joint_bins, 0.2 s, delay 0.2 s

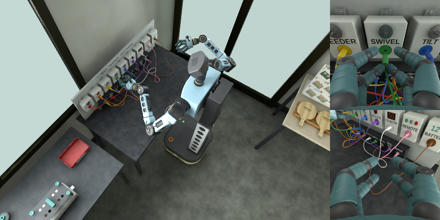R joints -35 45 49 127 106 -63 47, 418 -337 254, 68 61 -41, 67 -75 0, 21, tips 19 -19 131, 19 19 131, -19 19 131, -19 -20 131. L joints 20 28 -32 115 -14 -55 138, 617 167 211, 97 -1 -24, -1 -100 0, 25, tips 19 23 131, 19 -19 131, -19 -7 131, -19 10 132. Torso joints 663. Base. Camera -211 853 1731, 23 -39 -89, -83 -56 3

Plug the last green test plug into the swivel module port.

128 128 128 128 128 128 128 49 128 128 128 128 128 128 128 128 128 128 128 128 130 127 128 125 129 129 127 58 128 128 128 128 128 128 128 128 128 128 128 128 128 128 128 128
